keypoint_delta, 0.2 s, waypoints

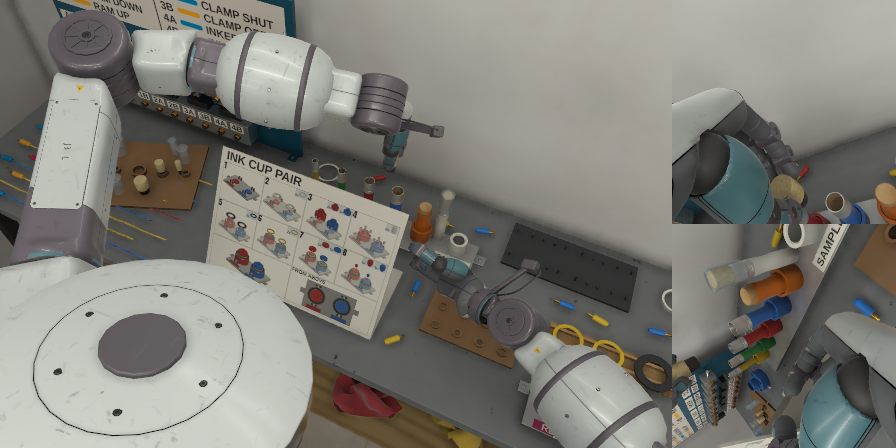R 147 870 610, -82 -26 51, 4 86 50, 11, tips 24 36 133, 26 80 136, 9 55 93. L 118 804 791, 0 100 0, -22 0 -98, 19, tips 21 -36 153, 34 -75 155, 9 -76 154. Base. Camera 1059, 0 80 61, 100 -1 0

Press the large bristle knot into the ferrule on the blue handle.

R500499501500505502499497497t500501500i500500500m500500500 L510536497505500515499500486t501491497i499506498m500504499 B500500500
